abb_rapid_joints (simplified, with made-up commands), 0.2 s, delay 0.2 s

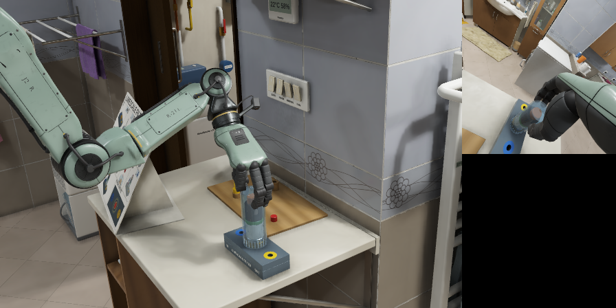R joints -4 15 96 -40 -111 84, 563 -92 173, 1 0 -100, -7 -100 0, 51, tips 17 19 149, 31 89 150, 8 88 149, -13 52 67. Torso joints 838. Base. Camera 6 -1056 753, 43 81 -39, 87 -49 -7
MoveAbsJ [-3.9,14.6,95.9,-39.5,-110.7,83.7], v10, fine, tool0;
g_MoveTo 51.0;
Set_thumb [17.1,18.7,148.6];
Set_index [30.9,89.3,150.0];
Set_middle [7.6,88.4,149.5];
Set_ring [-13.3,51.9,67.1];
Set_torso [838.0];
Set_base [0.0,0.0,0.0];

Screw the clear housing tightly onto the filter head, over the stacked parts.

MoveAbsJ [-1.0,6.1,107.3,-32.4,-93.7,55.1], v300, fine, tool0;
g_MoveTo 58.1;
Set_thumb [17.7,14.3,148.7];
Set_index [31.0,94.6,150.0];
Set_middle [7.6,93.9,149.6];
Set_ring [-13.3,51.4,68.1];
Set_base [-0.1,0.0,0.0];
